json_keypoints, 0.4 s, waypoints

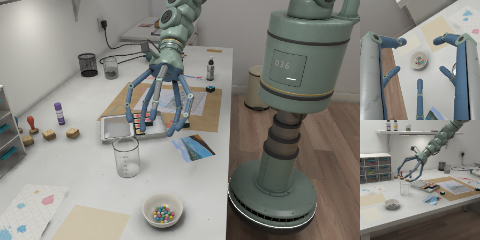R 754 -52 196, 67 37 -64, -48 -44 -76, 103, tips 0 -58 191, 55 -18 192, 34 46 191, -34 46 191, -55 -18 192. Camera 1143 381 553, -64 -58 -51, -67 74 0
{"arm": {"points": [673.7, -96.6, 272.6, 783.6, -24.7, 242.2, 724.6, -78.7, 149.1], "thumb": [0.0, -58.0, 191.3], "index": [55.0, -17.9, 191.7], "middle": [33.7, 46.4, 191.4], "ring": [-33.7, 46.4, 191.4], "little": [-55.0, -17.9, 191.7]}}

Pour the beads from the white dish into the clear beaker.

{"arm": {"points": [693.9, -43.8, 262.9, 805.0, 24.2, 227.9, 735.7, -20.5, 136.8], "thumb": [0.0, -58.3, 191.8], "index": [55.5, -17.7, 191.7], "middle": [34.0, 46.8, 190.7], "ring": [-34.0, 46.8, 190.7], "little": [-55.5, -17.7, 191.7]}}
